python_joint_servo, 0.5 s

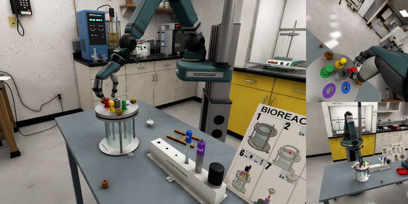R joints -45 31 113 -3 2, 449 409 240, 0 3 -100, 73 68 2, 30, tips 15 24 124, 24 69 125, 6 69 125. Torso joints 738. Base. Camera 206 1105 478, 7 -93 -35, -100 -8 1
arm.servo_j([-0.782, 0.548, 1.972, -0.047, 0.038])
arm.gripper.move(0.030)
arm.move_thumb(0.015, 0.024, 0.124)
arm.move_index(0.024, 0.069, 0.125)
arm.move_middle(0.006, 0.069, 0.125)
torso.move(0.738)
base.move(0.000, 0.000, 0.000)

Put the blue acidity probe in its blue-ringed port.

arm.servo_j([-0.948, 0.448, 2.037, -0.012, 0.083])
arm.move_middle(0.006, 0.070, 0.125)
base.move(0.000, 0.000, -0.001)
